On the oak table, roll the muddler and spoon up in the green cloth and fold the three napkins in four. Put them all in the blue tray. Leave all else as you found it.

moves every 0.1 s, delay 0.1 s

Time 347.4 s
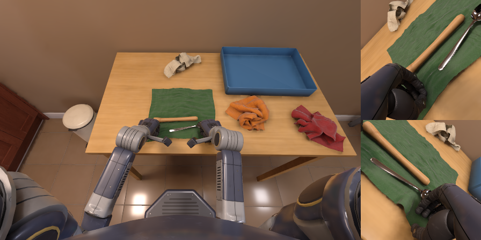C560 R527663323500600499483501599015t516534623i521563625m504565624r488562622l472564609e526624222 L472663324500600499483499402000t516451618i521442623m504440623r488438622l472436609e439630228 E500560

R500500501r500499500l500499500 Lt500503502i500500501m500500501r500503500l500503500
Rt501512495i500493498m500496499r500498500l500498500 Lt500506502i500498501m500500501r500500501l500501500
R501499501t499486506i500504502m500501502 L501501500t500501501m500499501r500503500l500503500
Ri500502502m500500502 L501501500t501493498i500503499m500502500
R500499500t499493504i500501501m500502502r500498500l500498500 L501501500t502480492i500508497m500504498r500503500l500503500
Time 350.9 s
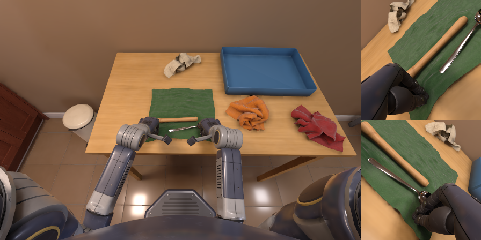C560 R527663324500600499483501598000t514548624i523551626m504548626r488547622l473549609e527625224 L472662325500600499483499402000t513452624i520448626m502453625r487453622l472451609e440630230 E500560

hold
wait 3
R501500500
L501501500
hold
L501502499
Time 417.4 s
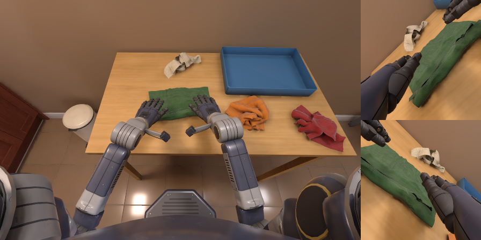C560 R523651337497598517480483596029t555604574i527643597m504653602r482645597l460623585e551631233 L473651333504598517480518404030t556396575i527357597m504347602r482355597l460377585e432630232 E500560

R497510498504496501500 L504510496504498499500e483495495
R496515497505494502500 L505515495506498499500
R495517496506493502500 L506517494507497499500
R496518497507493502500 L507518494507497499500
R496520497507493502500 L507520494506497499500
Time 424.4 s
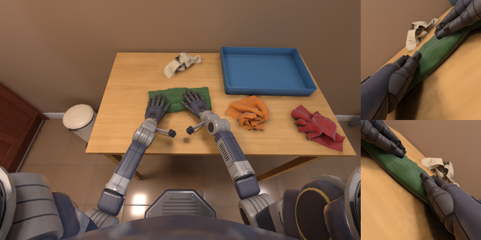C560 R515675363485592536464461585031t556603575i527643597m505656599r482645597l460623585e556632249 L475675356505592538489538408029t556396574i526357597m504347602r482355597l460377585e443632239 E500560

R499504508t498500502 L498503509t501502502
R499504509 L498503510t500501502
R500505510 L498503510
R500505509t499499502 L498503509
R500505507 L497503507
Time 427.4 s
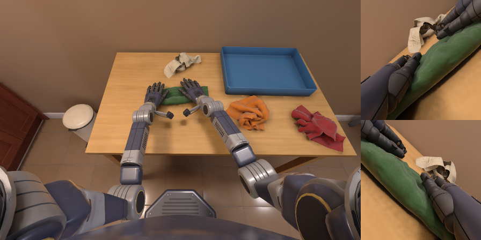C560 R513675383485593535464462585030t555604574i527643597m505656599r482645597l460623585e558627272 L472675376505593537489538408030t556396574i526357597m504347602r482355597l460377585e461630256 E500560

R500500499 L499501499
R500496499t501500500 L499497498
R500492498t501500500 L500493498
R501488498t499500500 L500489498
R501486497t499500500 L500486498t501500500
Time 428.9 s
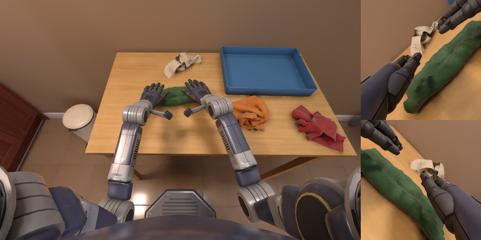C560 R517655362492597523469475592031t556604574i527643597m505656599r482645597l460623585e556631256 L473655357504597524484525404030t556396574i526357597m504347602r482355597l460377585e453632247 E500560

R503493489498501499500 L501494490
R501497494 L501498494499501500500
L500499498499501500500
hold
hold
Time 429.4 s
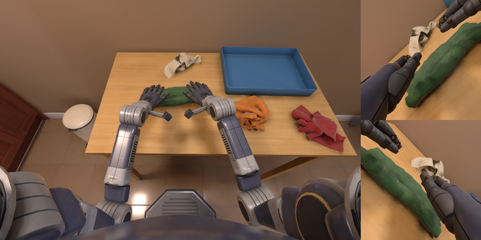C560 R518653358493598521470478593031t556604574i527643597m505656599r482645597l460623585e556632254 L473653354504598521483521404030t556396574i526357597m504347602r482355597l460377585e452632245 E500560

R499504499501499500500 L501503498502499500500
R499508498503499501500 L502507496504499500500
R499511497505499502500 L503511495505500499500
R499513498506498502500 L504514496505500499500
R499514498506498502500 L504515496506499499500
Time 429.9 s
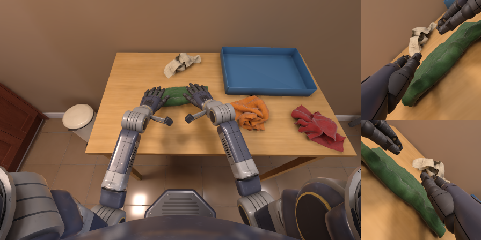C560 R518657358491596525469473591031t556604574i527643597m505656599r482645597l460623585e555632250 L474657353504596526484527405030t556396574i526357597m504347602r482355597l460377585e448632242 E500560

R500516498505498502500 L504516496506499499500
R499515498505498502500 L503515496505500499500
R499514498504499501500 L502514497504500499500
R500513498502499501500 L502513498503500499500
R500511499502500501500 L501511499502500500500
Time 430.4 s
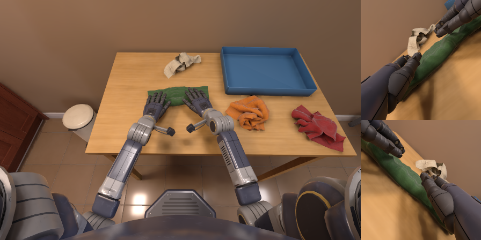C560 R517665358488593533467465587031t556604574i527643597m505656599r482645597l460623585e554632244 L476665352506593535485536408030t556396574i526357597m504347602r482355597l460377585e441632237 E500560

R500510500 L500510499
R499510500 L500510500501500500500
R500509500501499500500 L500510500
R500508500 L500508500
R500506499 L500505500
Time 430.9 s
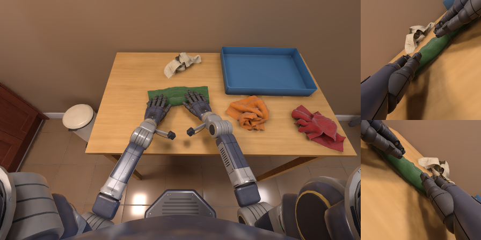C560 R517671358487593535467462586031t556604574i527643597m505656599r482645597l460623585e554632243 L476671352506593537485537408030t556396574i526357597m504347602r482355597l460377585e440631236 E500560

R499503499 L500503500501499500500
hold
hold
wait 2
R500500500 L500500499
R500501501 L500501500
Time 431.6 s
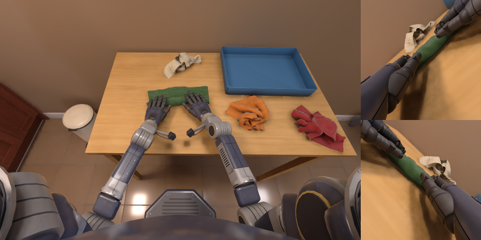C560 R517673358487593535467462586031t556604574i527643597m505656599r482645597l460623585e554632243 L476673352506593538486538409030t556396574i526357597m504347602r482355597l460377585e441631236 E500560

R500502502 L500502502
R500501503 L500501504
R500501505 L499500505
R499501507 L499500507
R499500509 L500501509l500500501
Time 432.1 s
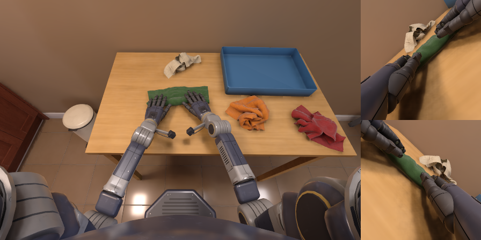C560 R517674361487593535467462586031t556604574i527643597m505656599r482645597l460623585e554632245 L476673355505593538486538409030t556396574i526357597m504347602r482355597l460377585e442632238 E500560

R499500510 L500500510
R499500511 L499500510
R499499511 L498499511
R498499511 L498500511l500499499
R499500510 L499499511
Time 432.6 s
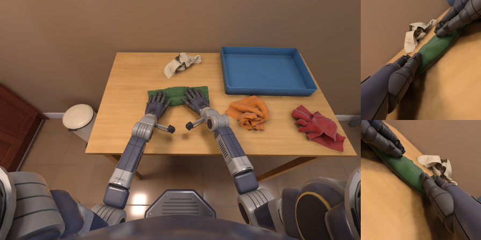C560 R516674367487593535467462586031t556604574i527643597m505656599r482645597l460623585e555632252 L475674361506593537486538409030t556396574i526357597m504347602r482355597l460377585e448632242 E500560

R499500509 L499499509l500499498
R499500508 L499499507
R500499505 L499500505
R500499502 L500500503l500499499
R499499501
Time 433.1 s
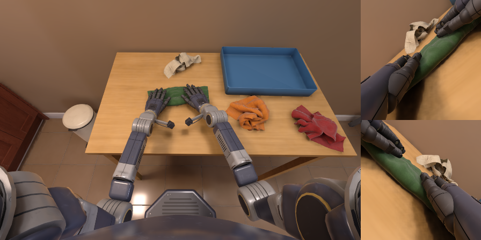C560 R516674371487593535467462586031t556604574i527643597m505656599r482645597l460623585e556631257 L475674365505593537486538409030t556396574i526357597m504347602r482355597l461378586e452632246 E500560

Ll500499499
Ll499499498
hold
hold
R500500501 L499499502l500499499
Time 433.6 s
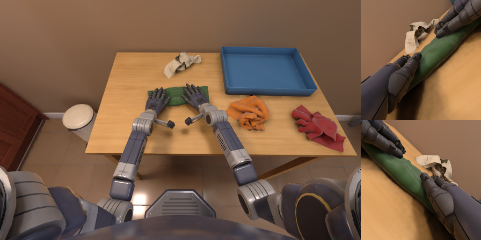C560 R516674372487593535467462586031t556604574i527643597m505656599r482645597l460623585e556631258 L475674366505593538486538409030t556396574i526357597m504347602r482355597l460378586e453632246 E500560

R500500504 L499500505e509499505
R499500507 L499500507l500498498
R499500509 L500500508l500498498
R499499511 L499500510
R499499512 L499500512
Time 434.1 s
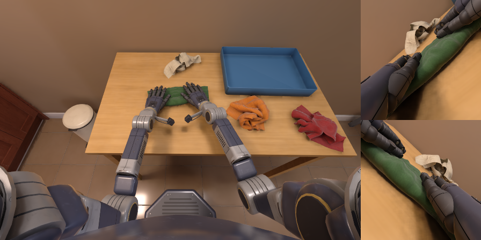C560 R515674376487593535467462586031t556604574i527643597m505656599r482645597l460623585e556630261 L474674370506593537486538409030t556396574i526357597m504347602r482355597l460376584e456632249 E500560

R498500512 L499500512
R498500512 L498500512l500501501
R499500511 L498500512
R499500511e503494515 L498499511
R499500509e503495514 L499499509
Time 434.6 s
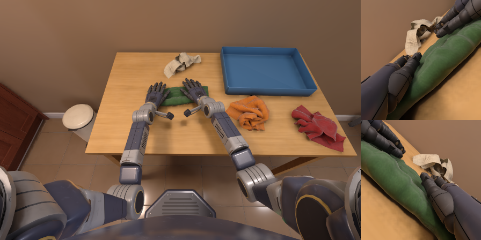C560 R515675383487593535467462586031t556604574i527643597m505656599r482645597l460623585e556628269 L473675377505593537486538409030t556396574i526357597m504347602r482355597l460377585e460630256 E500560

R499500508e501496511 L499500508
R499499505e500497508 L499499506
R499499502 L500499503
R500499501
R500499500
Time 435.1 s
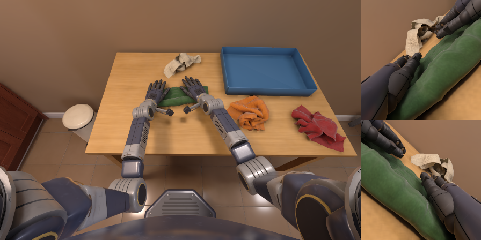C560 R514675386487593535467462586031t556604574i527643597m505656599r482645597l460623585e557626273 L473675380505593537486538409030t556396574i526357597m504347602r482355597l460377585e462629260 E500560

R500499499
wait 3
R500496499 L500496498
R500492498 L500492498
R500490497 L500490498
R500490497 L500489497
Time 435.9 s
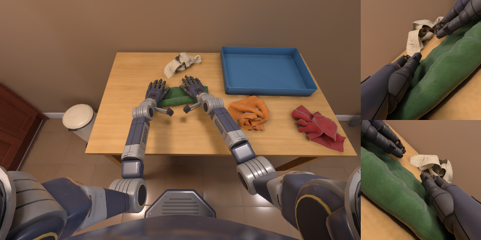C560 R514674386487593535467462586031t556604574i527643597m505656599r482645597l460623585e557626273 L473673380505593538486538409030t556396574i526357597m504347602r482355597l460377585e462629260 E500560

R500491496 L500491496
R500493495 L500494494
R501495491 L501495490
R501495486 L502496486
R502496481 L502497481
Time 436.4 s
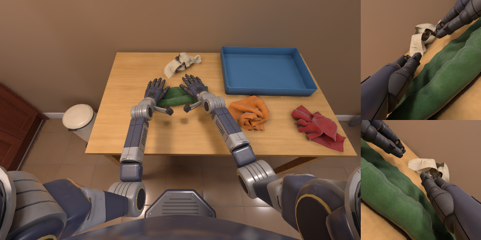C560 R514670384487593535467462586031t556604574i527643597m505656599r482645597l460623585e557628270 L473669378505593538486538409030t556396574i526357597m504347602r482355597l460377585e461630257 E500560

R503497477 L502497476
R503497475 L503497474
R503497474 L504498474
R503498475 L503498475
R503498477 L503498477
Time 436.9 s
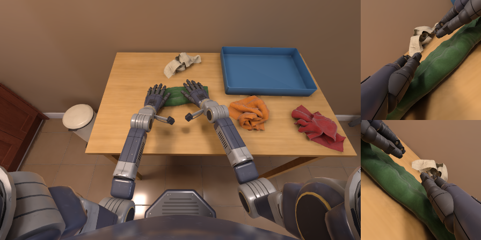C560 R516668372487593535467462586031t556604574i527643597m505656599r482645597l460623585e557631257 L475668365505592538486538409030t556396574i526357597m504347602r482355597l460377585e453632246 E500560

R503499480 L503499480
R502500484 L502499483
R501501489 L502500488
R500502493 L501502493
R500505495 L500506495
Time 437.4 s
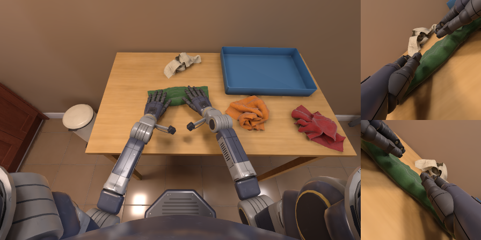C560 R517668362487593535467462586031t556604574i527643597m505656599r482645597l460623585e555632247 L476668356506592538486538409030t556396574i526357597m504347602r482355597l460377585e444632239 E500560

R500509496 L500509496
R500511497 L500511496
R500511497 L500511496
R500509497 L500509497
R500506498 L500506499
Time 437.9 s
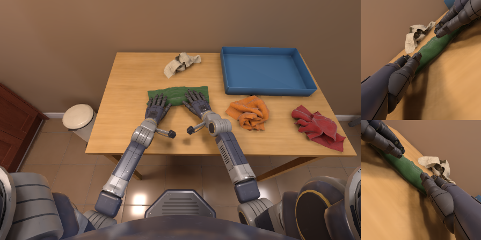C560 R517673360487593535467462586031t556604574i527643597m505656599r482645597l460623585e555632246 L476673354506593537486538409030t556396574i526357597m504347602r482355597l460377585e442632237 E500560

R500502499 L500503499
Ll500501501
hold
Ll500502502
hold
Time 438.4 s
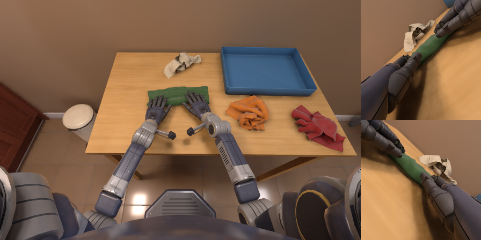C560 R517674360487593535467462586031t556604574i527644596m505656599r482645597l460623585e555632245 L476674354505592538486538409030t556396574i526357597m504347602r482355597l460376584e442632237 E500560

R500501499 L500501499l500502502
R500502500 L500502500
R500503501i500498502 L500502501
R500503502 L500503502l501502503
R499502504 L500503504i501500501
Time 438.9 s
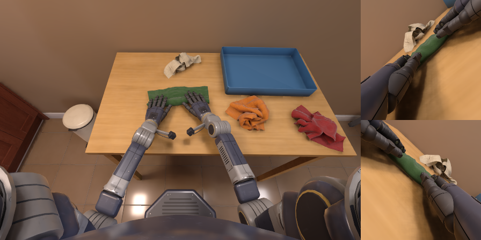C560 R517675361486592536467462586032t556604574i527645595m505656599r482645597l460623585e555632246 L476674354505592538485538409030t556396574i526356596m504347602r482355597l460377584e442632238 E500560

R499502506i500497504 L499503505
R499502508i500497504 L499503507
R499502509i500496504 L499503509i500502502l501503504
R499502509 L499504509
R499502509i500496504 L500503509
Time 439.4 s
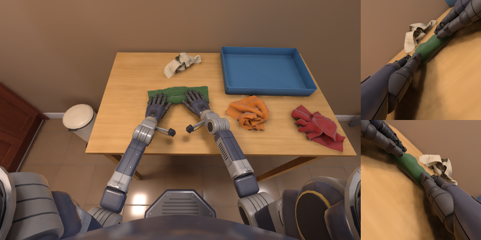C560 R517675365486592536467462586031t556604574i527644596m505656599r482645597l460623585e556632251 L476675359505592539486539409030t556396574i527355596m504347602r482355597l460377585e446632241 E500560

R500501509 L500503509l501503503
R500501509 L499503508
R499500507i499499502 L500502506i500500499
R499500504i499498503 L500502503
Rt499500501i499500501 L500501501
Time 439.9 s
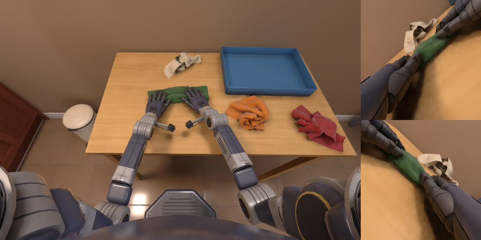C560 R516676369486592535467462586030t556604574i527642598m505656599r482645597l460623585e556631256 L475675363505592538486538409029t556396574i527357597m504347602r482355597l461379587e451632244 E500560

R500501500 Li500499500r500500501
Ri500499500 Ll499500500
Rt499501500i500499501 Ll500500499
R501501499 Ll500499499
R501500500 L500501500
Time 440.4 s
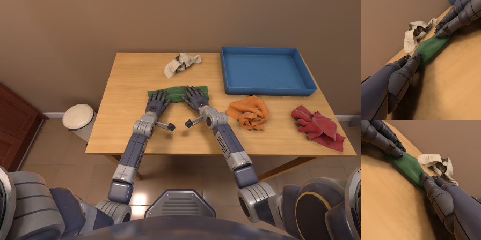C560 R516676370486592536467462586030t556604574i526642598m505656599r482645597l460623585e556631256 L475675364505592538486538409030t556396574i527356596m504347602r482355597l460379587e451632245 E500560

R500501502t500500501 L500501502i500501500l500499499
R499501505i500499501 L499501505
R499501508 L499501508i499501500
R500501510 L499501509
R499501511t499500501 L499501511t499500500e512498510
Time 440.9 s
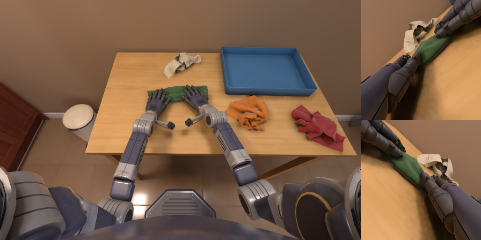C560 R516676373486592536467462586030t556604574i527643597m505656599r482645597l460623585e557631259 L475676366506592538486538409030t556396574i527357596m504347602r482355597l460378585e453632247 E500560

R499502511t498500501 L499501511e513498512
R499502511 L499501511i501500500
R499502510i500499500 L498501511t499500501
R499502509 L498501509
R499502508t498500501 L498501507m501500500
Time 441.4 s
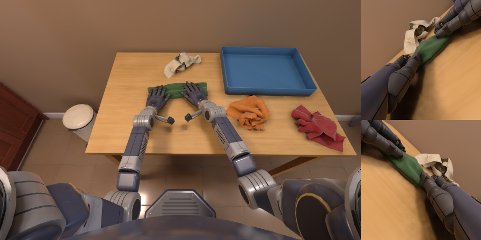C560 R515676379486592536467462586031t556604574i526643597m505656599r482645597l460623585e557629266 L474676372506592538486538409030t556396574i527357596m504347602r482355597l460378585e458631253 E500560

R500501506 L499501505
R500501503i500500501 L500501503
R500501501
Rt498500502m500499501 Li500499501
Ri501499502 Lr500501500
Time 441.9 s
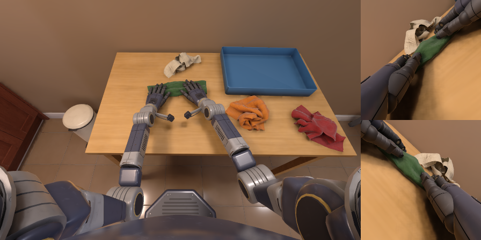C560 R515676381486592536467462586031t556604574i527644596m505656599r482645597l460623585e557628268 L474676375506592538486539409029t556396574i527357596m505347602r482355597l460378585e460631255 E500560

hold
Rm500498502 Lm500500499
R500502502t499500500i500499501 L499502502i499501501m499500500
R500503504 L499502504t498500501r500499500
R499503507t498501500 L498501507i499501502
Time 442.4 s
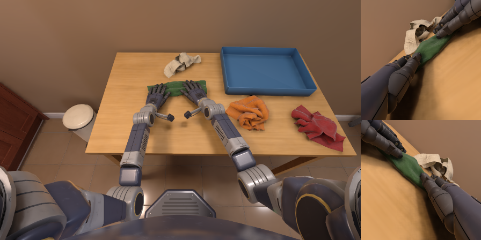C560 R515676382486592536467461586030t556604575i527645596m505653602r482645597l460623585e557628269 L474676376506592538486539409030t556396574i527356596m505347602r482356598l460378585e460631256 E500560

R499502509i500498503 L498501509
R499502510i500497504 L498502510499500500500
R499502511t499500501i499497503 L498502510i500501501
R499503511i499498503 L498503511i500502502
R499504511t500500501i499498502 L498503511t498499500i501501501
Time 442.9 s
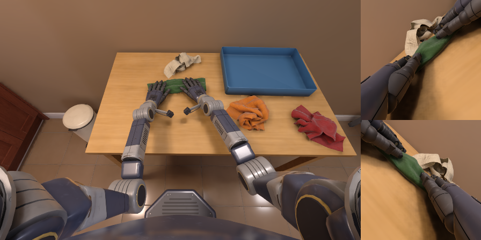C560 R514676387486592536467461586030t556604575i527645596m505653602r482645597l460623585e557626275 L473676381506592538485539409030t556397575i526356596m504346602r482355597l460378585e461629261 E500560

R499503510i499497503 L498502510i501501501
R500503508i499495505 L498502508
R500503506t499500501 L499502506m501500500r500501501
R499503503t497500501 L499502504i500501500
Ri500497503
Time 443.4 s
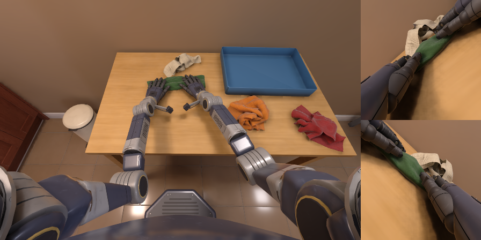C560 R514676392486592536467461586029t557604574i527642598m505653602r482645597l460623585e557623281 L473676386506592538485539409029t556396574i527357597m504346602r482355597l460378585e462628266 E500560

R500503500i500499502 Lr500501500
hold
Rt497501501i501499501
Rt497501501 Lr500499500
Lm500501500
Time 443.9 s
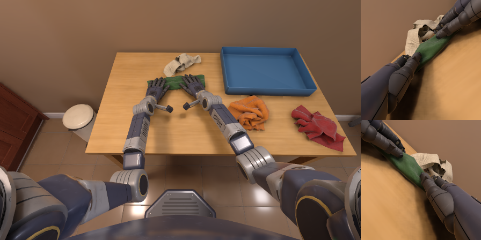C560 R514676393486592536467461586030t556604574i526643597m505653602r482645597l460623585e557623281 L473676386506592538485539409029t556396574i527358597m505346602r482356598l460378585e462628267 E500560

Ri501498502 Li500499500
Ri501499502 Lt497500501m499500500
R500502499t497500502 Lr500501500
R500500498 L499499499
R500497497t496500501 L499496498
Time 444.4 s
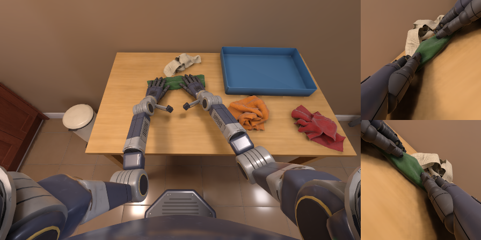C560 R514676393486592536467461586029t556604574i527644596m505653602r482645597l460623585e557623281 L473676386506592538485539409030t556396574i527356597m504347602r482355597l460378585e462628267 E500560

R500492497t497501501i501498502 L499491498t498500501
R500487497 L500487497t498500501
R500484498t501500499 L499484496t500499500
R499482498500501500500t502500499i500501498 L498482495t502500499
R496478499499502499500i499502498 L494479494498502500500
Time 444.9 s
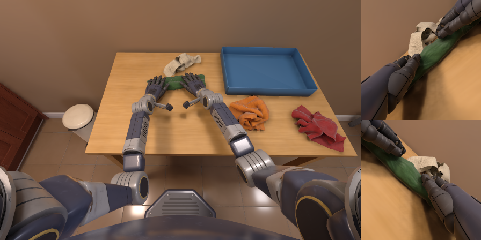C560 R514672391487593535467462586028t553604576i527642599m505653602r482645597l460623585e556624278 L472671385506593537485538409029t553396575i527357597m504347602r482356597l460378585e463628264 E500560

R494475499497503499500t502500499 L488476493497503500500
R492472500496505499500 L483472493496504500500t501500500
R491469501495506498500 L479469492495505501500e500497508
R490468501495506498500 L477467491495505501500e502496512
R489468500495506498500 L476467490494505501500
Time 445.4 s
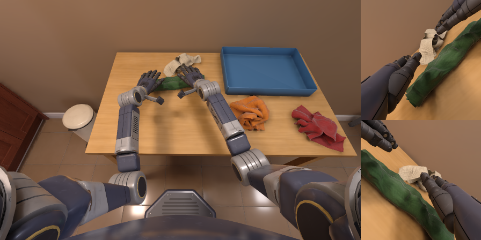C560 R511658391491595530472468591029t556604574i527644597m505653602r482645597l460623585e552624280 L465657381507595531480532408029t556396574i527357597m504347602r482356597l460378585e462628265 E500560

R489469500494506499500 L476468491494505502500t501500500
R489470500494506499500 L476470491494505502500
R491474500495506499500 L479474492495505502500
R492478500496505499500 L483478493496505501500t499500500
R494484499497503499500 L488484494496503501500
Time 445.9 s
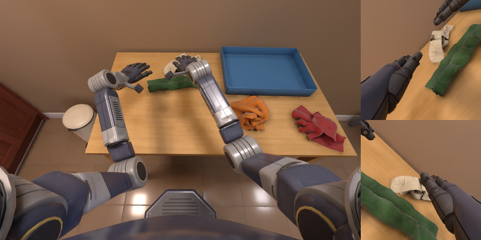C560 R505642391496598521483479596029t556604574i526644597m505653602r482645597l460623585e547618288 L452640376506598521470522407030t557397574i527357597m504347602r482356597l460378585e461625274 E500560

R497490499498502499500 L492490496
R499495499499501500500 L496495498499501500500
Lt498499500
Lt500500501
Lt501500500
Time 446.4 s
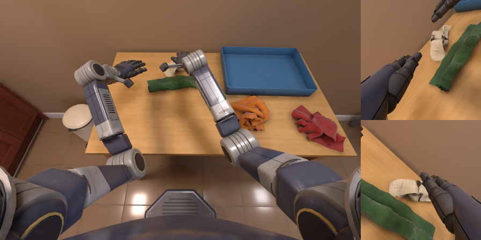C560 R503637391498598517487482598029t556604574i526644597m505653602r482645597l460623585e545615291 L448635375507598517466518408030t556396574i527357597m504347602r482356597l460378585e460623279 E500560

Lt501500500
hold
Lt501500500
L501499499
hold
Lt499500500
hold
Lt498499500
Rt503498501i500498502
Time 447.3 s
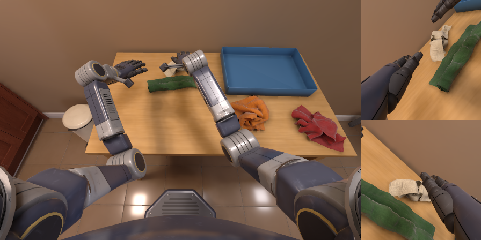C560 R503637391498598517487482598029t556604574i526644597m505653602r482645597l460623585e545616291 L448635375507598517466518408030t558397574i527357597m504347602r482356597l460378585e460623279 E500560

Rt518481511i498490510m500494506r500498502 Lt498499500
Rt521453530i497479519m499483514r502489511l502497504
Rt501424544i495471522m499468519r503479518l505492510 Lt501500500
Rt458409541i496472518m499467516r504469520l509486514 Lt500500501
Rt445426523m500474510r503480512l510485513
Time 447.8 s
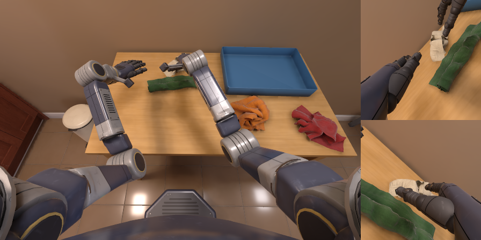C560 R503637391498598517486482597061t573549610i522620618m504629619r485630611l463618591e545616291 L448635375507598517466518408029t556396574i527357597m504347602r482356597l460378585e460623279 E500560

Rt456455505m500483504r502484507l507490508 Lt499500500
Rt480480497i500497501r501491503l503495504
Rt489493498
Lt503501500i500501501
Lt518516510i498508509m500505506r500501502
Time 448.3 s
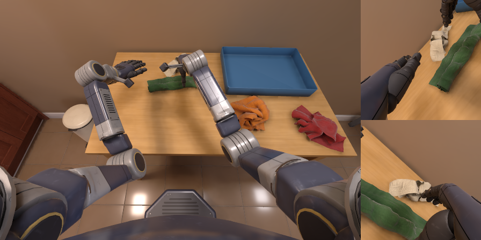C560 R503637391498598517487482597096t518488623i521606624m504606625r487607622l471604602e545616291 L448635375507598517466518408030t555396574i527357597m504347602r482356597l460378585e460623279 E500560

Lt522545528i496521519m500520515r502509509l501502503
Lt503574544i495531523m500530519r503518515l504505507
Lt461590542i496524516m500539516r505532521l508512513
Lt441577524i498519510m500528509r503526515l510514513
Lt451547506i499509504r502519509l507509508
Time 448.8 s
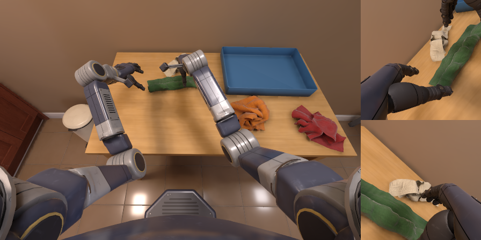C560 R503637391498598517487482597096t516488623i521606624m504606625r487607622l472605602e545616291 L448635375507598517466518408079t554479623i522387621m504384623r486380616l466385595e460623279 E500560

Lt476521497l503505504
Lt491507498m500502500l502504503
R499501500t500502500i500497501r500498500l500498501
R496504501499500500500t500506502i500495502m500498500 Lr500501500
R493507502498500500500t499504501i500496501m500495500r500496500l500497502
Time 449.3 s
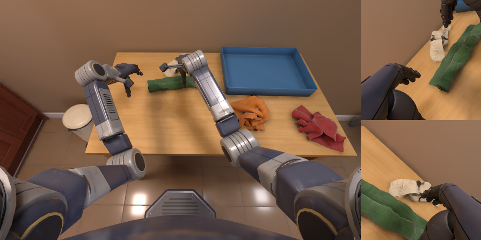C560 R503638392498598517487483598096t516490623i521604625m504606625r487605622l472603603e544615291 L448635375506598517466518408096t516512623i521394624m504394625r487393622l472395602e460623279 E500560

R491509503498500500500r500496500
R490512504498500499500t500503500i500497500m500495500r500496500
R489513505497500499500m500496500r500496500l500497501
R490514504497500500500t500504500i500502499m500495500r500496500l500496502
R491514503498500500500i500504498m500496500r500496500l500498501
